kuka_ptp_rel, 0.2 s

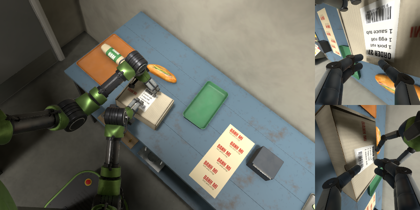R joints -39 11 100 -9 -96 30, 577 74 972, 83 10 -54, 54 6 84, 29, tips 0 -24 146, 12 23 147, -12 23 146. L joints -6 33 72 -5 -93 -86, 698 81 966, 15 -59 -79, 15 80 -57, 34, tips 0 34 148, 12 -18 146, -12 -18 146. Torso joints 687. Base. Camera 233 -239 2071, 35 21 -92, 66 -75 8

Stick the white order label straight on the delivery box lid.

R: PTP_REL {A1 0.76, A2 -1.25, A3 2.81, A4 0.16, A5 -1.40, A6 -0.94}
L: PTP_REL {A1 -0.22, A2 -0.95, A3 1.97, A4 -0.22, A5 -0.97, A6 0.90}
L: GRIP(38.4)
L: SET_thumb({thumb_x 0.0, thumb_y -5.8, thumb_z 0.1})
